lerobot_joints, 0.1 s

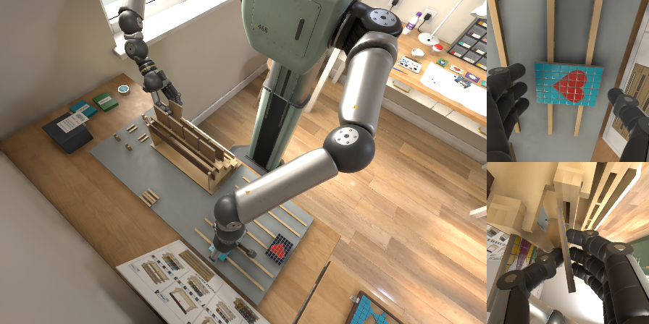R joints 92 86 -125 121 -26 23 -67, 399 -232 1037, 16 77 -62, -96 -4 -29, 1, tips 0 -12 144, 23 6 146, 0 7 146, -23 7 145. L joints 85 22 -117 60 -62 10 -50, 630 224 917, -1 0 -100, 100 -2 -1, 95, tips 0 57 145, 23 -56 146, 0 -56 147, -23 -55 147. Torso joints 884. Base. Camera 776 296 1742, -45 -23 -86, -60 79 11
{"right_j1.pos": 92.4, "right_j2.pos": 85.8, "right_j3.pos": -125.3, "right_j4.pos": 120.7, "right_j5.pos": -25.7, "right_j6.pos": 23.1, "right_j7.pos": -67.3, "right_grip.pos": 1, "right_thumb_x.pos": 0.0, "right_thumb_y.pos": -12.0, "right_thumb_z.pos": 143.5, "right_index_x.pos": 23.0, "right_index_y.pos": 6.0, "right_index_z.pos": 145.6, "right_middle_x.pos": 0.0, "right_middle_y.pos": 6.6, "right_middle_z.pos": 145.9, "right_ring_x.pos": -23.0, "right_ring_y.pos": 7.4, "right_ring_z.pos": 145.0, "left_j1.pos": 84.5, "left_j2.pos": 22.1, "left_j3.pos": -116.8, "left_j4.pos": 60.2, "left_j5.pos": -62.3, "left_j6.pos": 9.6, "left_j7.pos": -49.9, "left_grip.pos": 76, "left_thumb_x.pos": 0.0, "left_thumb_y.pos": 57.4, "left_thumb_z.pos": 144.7, "left_index_x.pos": 23.0, "left_index_y.pos": -55.6, "left_index_z.pos": 146.5, "left_middle_x.pos": 0.0, "left_middle_y.pos": -55.7, "left_middle_z.pos": 146.5, "left_ring_x.pos": -23.0, "left_ring_y.pos": -55.4, "left_ring_z.pos": 146.7, "t1.pos": 883.9, "forward.pos": 0.0, "left.pos": 0.0, "turn_left.pos": 0.0}

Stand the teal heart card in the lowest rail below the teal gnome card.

{"right_j1.pos": 92.4, "right_j2.pos": 85.4, "right_j3.pos": -125.3, "right_j4.pos": 120.5, "right_j5.pos": -26.2, "right_j6.pos": 23.2, "right_j7.pos": -67.3, "right_grip.pos": 0, "right_thumb_x.pos": 0.0, "right_thumb_y.pos": 10.2, "right_thumb_z.pos": 132.2, "right_index_x.pos": 23.0, "right_index_y.pos": -7.7, "right_index_z.pos": 138.9, "right_middle_x.pos": 0.0, "right_middle_y.pos": -8.1, "right_middle_z.pos": 139.0, "right_ring_x.pos": -23.0, "right_ring_y.pos": -5.3, "right_ring_z.pos": 139.1, "left_j1.pos": 84.2, "left_j2.pos": 21.8, "left_j3.pos": -116.9, "left_j4.pos": 59.5, "left_j5.pos": -62.1, "left_j6.pos": 9.7, "left_j7.pos": -50.1, "left_grip.pos": 76, "left_thumb_x.pos": 0.0, "left_thumb_y.pos": 57.2, "left_thumb_z.pos": 144.8, "left_index_x.pos": 23.0, "left_index_y.pos": -56.5, "left_index_z.pos": 146.4, "left_middle_x.pos": 0.0, "left_middle_y.pos": -56.7, "left_middle_z.pos": 146.4, "left_ring_x.pos": -23.0, "left_ring_y.pos": -55.2, "left_ring_z.pos": 146.7, "t1.pos": 883.9, "forward.pos": 0.2, "left.pos": 0.0, "turn_left.pos": 0.0}
